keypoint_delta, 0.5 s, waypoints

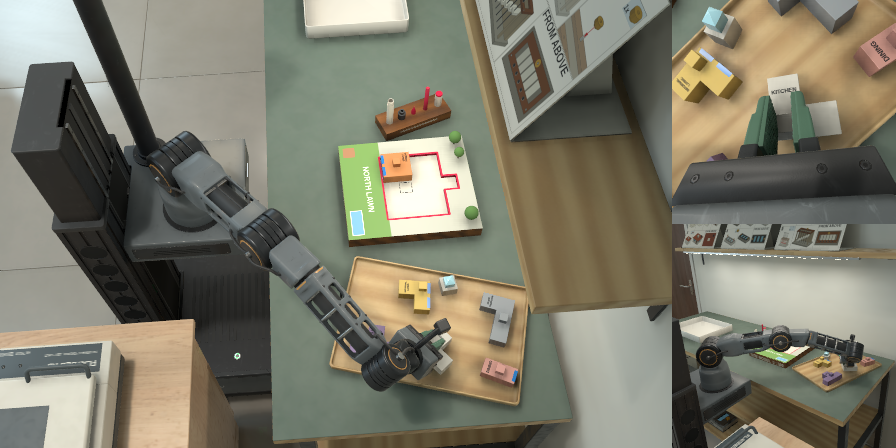R 168 1414 553, 56 65 52, 67 1 -74, 17. Base. Camera 1485, -2 86 51, 100 2 0

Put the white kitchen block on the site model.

R494430561529498474503498496 B500500500
